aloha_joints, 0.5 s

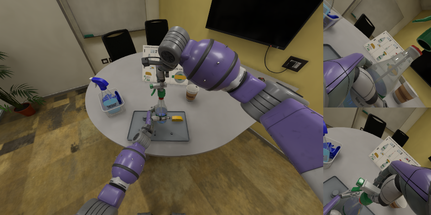R joints 95 21 -64 96 44 -89 53, 572 1 289, 0 0 -100, 98 19 0, 13, tips 15 32 124, 23 60 126, 6 61 125, -10 42 56. L joints 28 -1 -18 77 -42 2 128, 577 -6 84, 55 -82 -14, -83 -56 0, 96, tips 15 12 123, 21 -103 125, 4 -106 125, -13 -107 122. Torso joints 456. Base. Head 0 48. Camera 154 0 590, 67 0 -74, 0 -100 0
[0.494, -0.009, -0.308, 1.348, -0.729, 0.030, 2.233, 1.00, 0.015, 0.012, 0.123, 0.021, -0.103, 0.125, 0.004, -0.106, 0.125, -0.013, -0.107, 0.122, 1.662, 0.358, -1.120, 1.675, 0.764, -1.550, 0.918, 0.13, 0.015, 0.032, 0.124, 0.023, 0.060, 0.126, 0.006, 0.061, 0.125, -0.010, 0.042, 0.056, 0.456, 0.000, 0.000, 0.000, 0.000, 0.838]

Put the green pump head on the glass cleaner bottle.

[0.493, -0.008, -0.308, 1.349, -0.729, 0.030, 2.234, 0.86, 0.015, -0.002, 0.124, 0.021, -0.104, 0.125, 0.004, -0.096, 0.125, -0.013, -0.097, 0.122, 1.662, 0.358, -1.120, 1.675, 0.764, -1.550, 0.918, 0.00, 0.017, 0.050, 0.119, 0.022, 0.050, 0.122, 0.006, 0.054, 0.122, -0.010, 0.042, 0.056, 0.456, 0.000, 0.000, 0.000, 0.001, 0.837]
